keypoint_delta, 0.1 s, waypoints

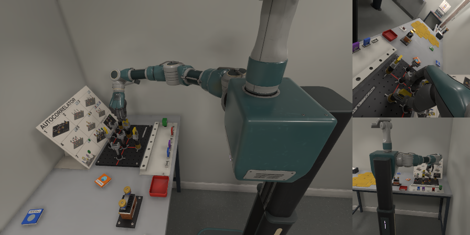R -313 543 803, 0 100 3, -4 3 -100, 20, tips 15 29 124, 24 64 126, 6 64 125, -10 40 61, -21 39 57. Base. Camera 698, -3 57 82, 100 5 0

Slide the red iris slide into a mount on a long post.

R569470506479501497518500496t500499500i500501500m500501500r500500503l500500502 B500500500
